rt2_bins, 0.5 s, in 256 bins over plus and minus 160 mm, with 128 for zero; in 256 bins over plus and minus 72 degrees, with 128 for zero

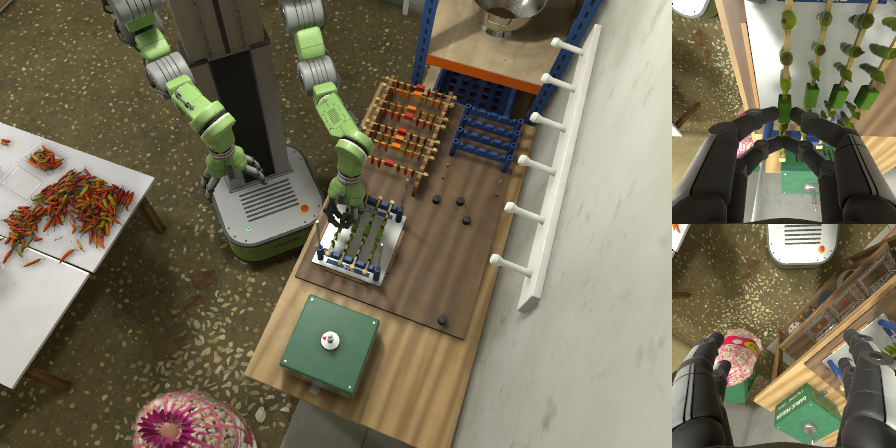R 441 -127 255, 0 0 -100, 0 100 0, 126, tips 18 -74 147, 18 74 147, -18 74 147, -18 -74 147. L 582 113 129, 22 -22 -95, 70 71 -1, 9, tips 18 12 146, 18 -12 145, -18 -6 143, -18 5 143. Base. Camera 1180 -143 1373, -42 17 -89, 38 92 -1

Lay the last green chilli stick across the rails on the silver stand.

0 128 128 128 128 128 128 0 128 128 128 128 128 128 128 128 128 128 128 128 128 128 107 128 128 128 255 128 133 130 128 120 132 128 121 132 128 134 131 128 128 128
